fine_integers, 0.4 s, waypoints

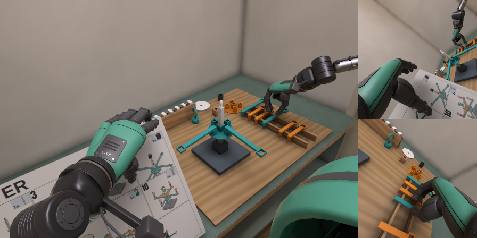R 480 -294 78, 9 -1 -100, 100 2 9, 17, tips 14 31 124, 24 63 126, 6 63 125, -10 40 66, -21 39 60. L 405 250 266, 54 -39 -74, -34 70 -62, 96, tips 15 12 123, 21 -106 124, 4 -106 125, -13 -107 122, -28 -104 102. Base. Camera 75 360 565, 70 -43 -57, -57 -82 -9
48033,-29420,7798,21462,21972,795,1714,1447,3118,12433,2389,6317,12553,616,6346,12549,-986,3989,6632,-2100,3883,5964,40493,25037,26613,-7204,24790,-7842,9600,1513,1202,12308,2107,-10568,12423,401,-10621,12530,-1250,-10689,12155,-2808,-10441,10220,0,0,0

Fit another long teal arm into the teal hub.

48179,-29229,4758,21667,21923,868,1714,1455,3100,12437,2309,6368,12555,615,6350,12546,-992,3985,6620,-2072,3877,5968,40529,25042,26627,-7204,24788,-7839,9600,1513,1199,12309,2107,-10566,12423,401,-10620,12530,-1250,-10690,12154,-2808,-10441,10220,-5,-1,0
